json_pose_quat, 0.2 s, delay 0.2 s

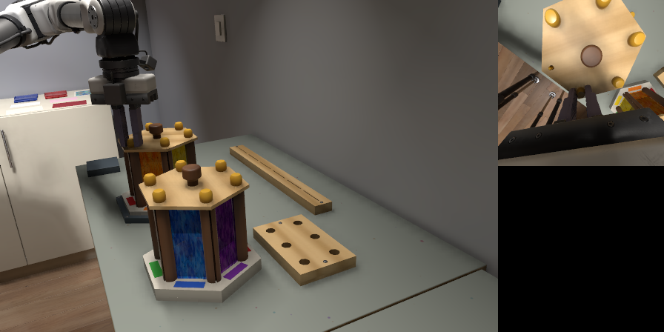R 548 12 160, 0 0 -100, 89 -45 -1, 17. Base. Camera 551 -798 388, 25 90 -35, 96 -29 -5
{"arm": {"position": [0.548, 0.012, 0.160], "rotation": [0.003, -0.852, -0.524, 0.001], "gripper": 0.017}, "base": [0.000, 0.000, 0.000]}

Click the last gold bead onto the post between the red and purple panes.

{"arm": {"gripper": 0.031}}
